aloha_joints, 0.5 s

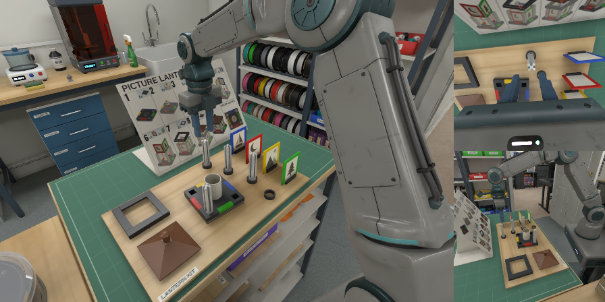R joints 9 32 22 81 -12 69 -3, 622 49 153, -1 0 -100, 28 -96 0, 34. Torso joints 434. Camera 49 236 492, 75 -34 -57, -43 -90 -2
[0.160, 0.558, 0.376, 1.418, -0.212, 1.211, -0.048, 0.31, 0.434]

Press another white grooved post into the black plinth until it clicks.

[0.160, 0.602, 0.369, 1.410, -0.223, 1.173, -0.063, 0.31, 0.434]
